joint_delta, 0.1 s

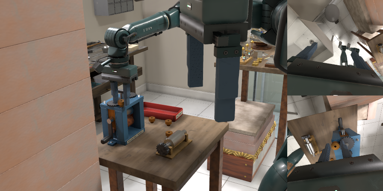R joints 89 44 -96 79 -90 83 163, 542 -273 162, 0 0 -100, 79 -61 0, 33. L joints -27 132 33 84 126 -92 17, 455 382 414, 0 0 -100, 0 -100 0, 110. Torso joints 421. Base. Camera 577 769 561, -10 -93 -35, -99 12 -4

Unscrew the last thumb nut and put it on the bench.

R500500500500500501504500
